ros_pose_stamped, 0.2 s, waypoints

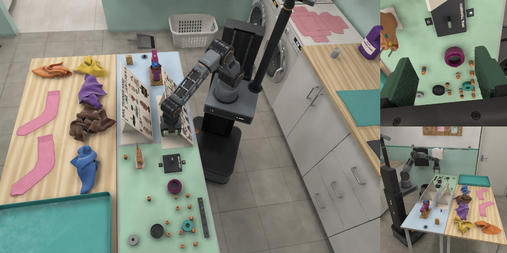R 509 -206 281, 0 -1 -100, -42 91 -1, 70. Base. Camera 1165 12 1347, -55 -10 -83, -29 96 7
pose: {position: {x: 0.5094, y: -0.2055, z: 0.2809}, orientation: {x: 0.215, y: -0.977, z: 0.003, w: 0.002}}
gripper: {position: 0.0696}
base: {forward: 0.0000, left: 0.0000, turn_left: 0.000}

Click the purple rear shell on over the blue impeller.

pose: {position: {x: 0.5508, y: -0.1850, z: 0.2387}, orientation: {x: 0.215, y: -0.977, z: 0.003, w: -0.002}}
